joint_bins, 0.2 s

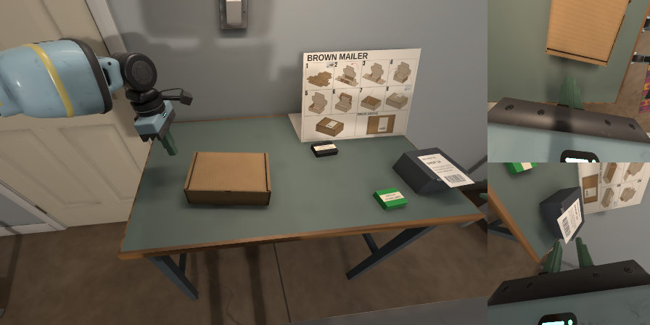R joints 112 118 -108 121 29 -21 -40, 396 -610 120, 84 -21 -51, 52 3 85, 27. L joints 128 22 -113 68 117 -77 -58, 603 142 128, -8 -13 -99, -99 15 6, 0. Torso joints 417. Base. Head -6 47. Camera 188 -8 503, 68 -7 -73, -11 -99 0

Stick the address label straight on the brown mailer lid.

175 133 81 118 73 143 162 64 128 128 129 128 127 127 128 1 128 128 128 128 128 128
